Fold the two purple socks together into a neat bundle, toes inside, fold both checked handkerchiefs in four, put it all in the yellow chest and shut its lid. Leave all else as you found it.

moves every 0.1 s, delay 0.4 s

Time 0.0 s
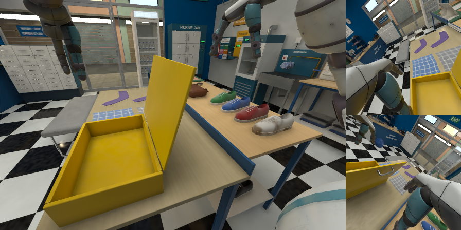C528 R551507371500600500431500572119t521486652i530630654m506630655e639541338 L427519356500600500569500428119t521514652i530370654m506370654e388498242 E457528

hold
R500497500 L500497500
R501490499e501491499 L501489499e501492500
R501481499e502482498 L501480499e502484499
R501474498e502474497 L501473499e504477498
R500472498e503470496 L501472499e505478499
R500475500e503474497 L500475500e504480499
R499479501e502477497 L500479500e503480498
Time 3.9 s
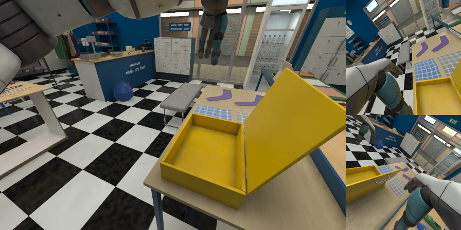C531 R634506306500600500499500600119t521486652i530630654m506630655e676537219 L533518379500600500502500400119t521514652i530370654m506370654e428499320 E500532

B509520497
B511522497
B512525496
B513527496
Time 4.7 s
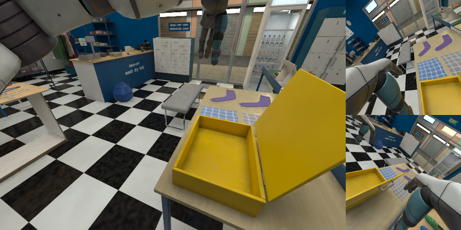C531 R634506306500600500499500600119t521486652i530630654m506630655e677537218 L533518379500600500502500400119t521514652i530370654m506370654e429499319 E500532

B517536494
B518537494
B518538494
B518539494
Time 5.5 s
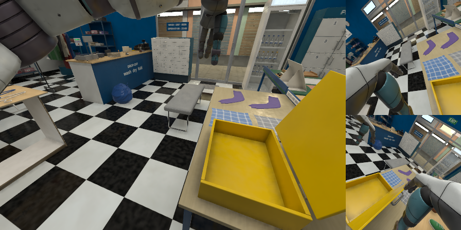C531 R634506306500600500499500600119t521486652i530630654m506630655e678537218 L533518379500600500502500400119t521514652i530370654m506370654e430499319 E500532

B520542493
B520542493
B519541493
B519541493
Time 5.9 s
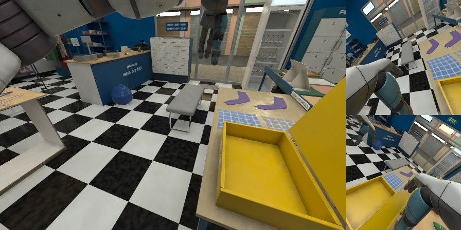C531 R634506306500600500499500600119t521486652i530630654m506630655e678537218 L533518379500600500502500400119t521514652i530370654m506370654e430499319 E500532

B519541493
B519540494
B519539494
B518538494
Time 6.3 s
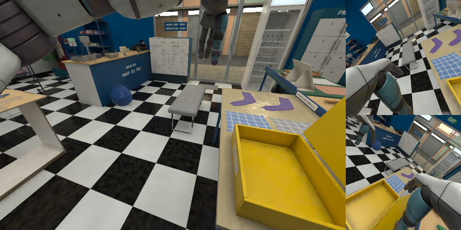C531 R634506306500600500499500600119t521486652i530630654m506630655e676537219 L533518379500600500502500400119t521514652i530370654m506370654e428499320 E500532

B517537494
B516535494
B516534494
B515532495
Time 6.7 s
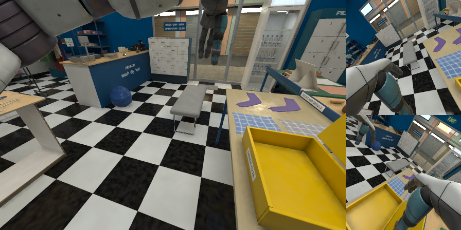C531 R634506306500600500499500600119t521486652i530630654m506630655e678537218 L533518379500600500502500400119t521514652i530370654m506370654e430499319 E500532

B514530495
B513528495
B513527495
B512524496
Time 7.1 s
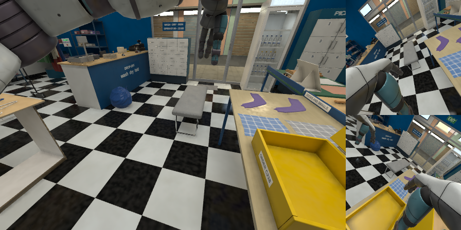C531 R634506306500600500499500600119t521486652i530630654m506630655e678537218 L533518379500600500502500400119t521514652i530370654m506370654e430499319 E500532

B510522497
B509519497
B508517497
B507514498
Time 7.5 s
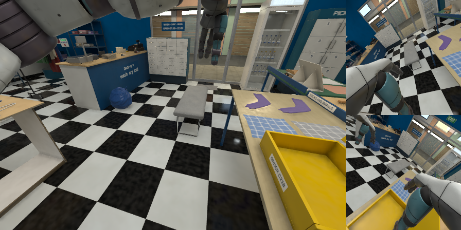C531 R634506306500600500499500600119t521486652i530630654m506630655e677537218 L533518379500600500502500400119t521514652i530370654m506370654e430499319 E500532

B505512498
B504509498
B503507499
hold
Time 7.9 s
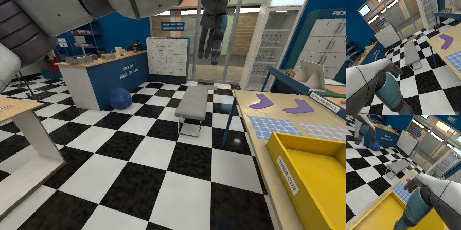C531 R634506306500600500499500600119t521486652i530630654m506630655e677537218 L533518379500600500502500400119t521514652i530370654m506370654e429499320 E500532

B501502500
B503502497
B507504494
B512507491
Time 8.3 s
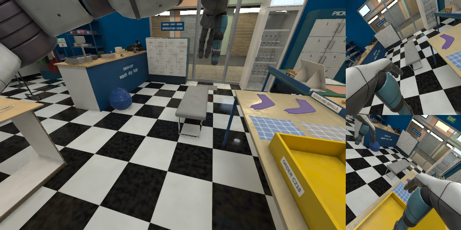C531 R634506306500600500499500600119t521486652i530630654m506630655e676537219 L533518379500600500502500400119t521514652i530370654m506370654e429499320 E500532

B517510489
B522513485
B526515482
B530517478
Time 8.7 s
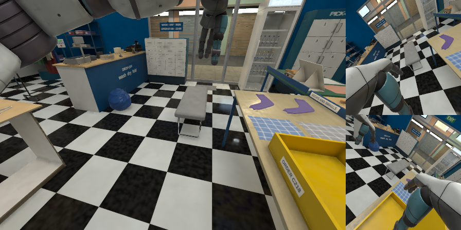C531 R634506306500600500499500600119t521486652i530630654m506630655e676537219 L533518379500600500502500400119t521514652i530370654m506370654e428499320 E500531

B534519476
B538521473
B542523470
B546525468
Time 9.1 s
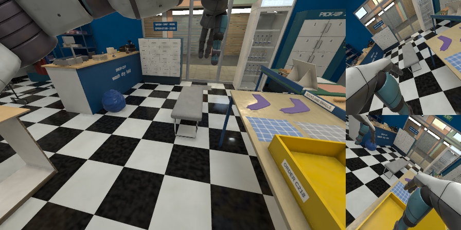C531 R634506306500600500499500600119t521486652i530630654m506630655e676537219 L533518379500600500502500400119t521514652i530370654m506370654e428499320 E500532

B549527465
B552529463
B555530461
B558531460
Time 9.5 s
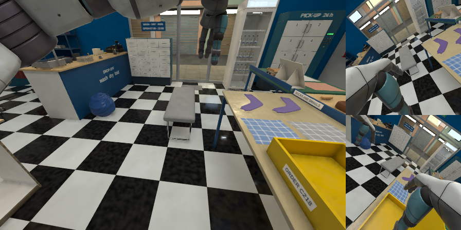C531 R634506306500600500499500600119t521486652i530630654m506630655e677537219 L533518379500600500502500400119t521514652i530370654m506370654e428499317 E500532

B561533458
B563534456
B564535454
B566535453
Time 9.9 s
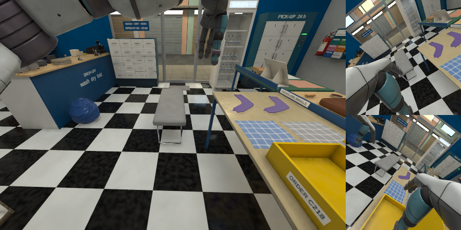C531 R634505306500600500499500600119t521486652i530630654m506630655e677538219 L533518379500600500502500400119t521514652i530370654m506370654e428499316 E500532

B567536453
B568536452
B569536452
B569537452
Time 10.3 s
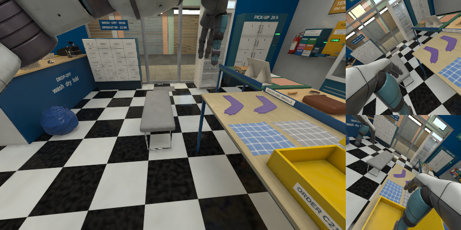C531 R634506306500600500499500600119t521486652i530630654m506630655e678537218 L533518379500600500502500400119t521514652i530370654m506370654e428499315 E500532

B569537452
B568537451
B568536452
B567536453
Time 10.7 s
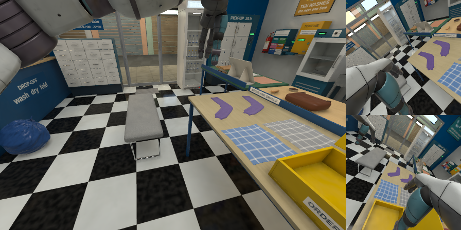C531 R634506306500600500499500600119t521486652i530630654m506630655e676538219 L533518379500600500502500400119t521514652i530370654m506370654e429499320 E500532

B566535454
B564534455
B562533457
B559532458
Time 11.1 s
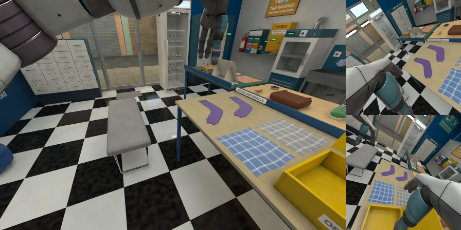C531 R634505306500600500499500600119t521486652i530630654m506630655e678538218 L533518379500600500502500400119t521514652i530370654m506370654e429499315 E500532

B557531459
B554530461
B551528464
B548526467
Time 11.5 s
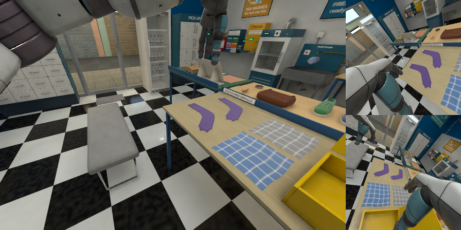C531 R634506306500600500499500600119t521486652i530630654m506630655e678537218 L533518379500600500502500400119t521514652i530370654m506370654e429499316 E500532

B545525469
B541523471
B537521473
B533518476
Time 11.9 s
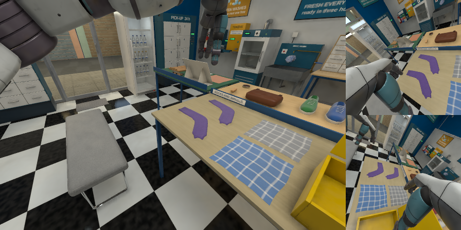C531 R634505306500600500499500600119t521486652i530630654m506630655e677537218 L533518379500600500502500400119t521514652i530370654m506370654e429499316 E500532

B528516480
B524514483
B520512486
B516509489
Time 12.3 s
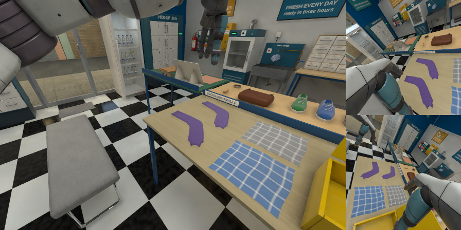C531 R634506306500600500499500600119t521486652i530630654m506630655e677537218 L533518379500600500502500400119t521514652i530370654m506370654e429499317 E500532

B511506492
B506503495
B502502497
B501504492
